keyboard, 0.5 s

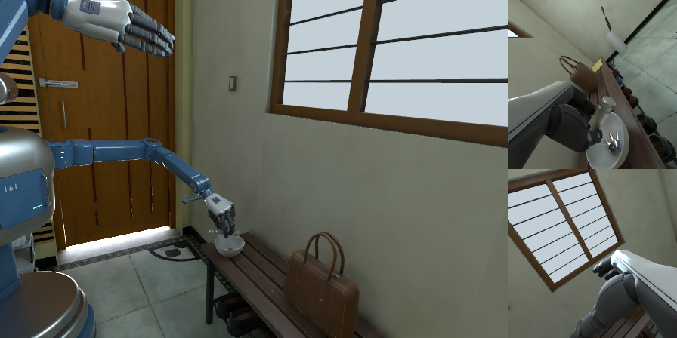R -326 -124 849, 29 40 87, 95 -16 -25, 136, tips 21 -16 175, 30 148 177, 6 149 178, -18 150 173, -40 147 146. L -95 655 1217, 35 94 -4, -63 27 73, 21, tips 22 -46 176, 34 -86 178, 9 -89 178, -15 -60 80, -31 -60 72. Camera 780, 2 26 97, 100 -7 0

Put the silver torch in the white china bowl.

R> s1 L> d2 f24 s1 x15 thumb 0 1 0 index -1 1 -1 middle 1 1 -1
